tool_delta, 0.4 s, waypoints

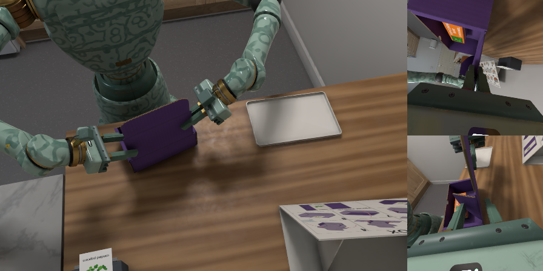R -206 730 405, 77 50 39, 46 -1 -89, 44. L -65 729 470, -79 50 -36, 43 2 -90, 7. Base. Camera 876, -1 86 51, 100 2 0

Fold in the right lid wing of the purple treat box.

R506509511500500500457 L500500501500500500493 B500500500
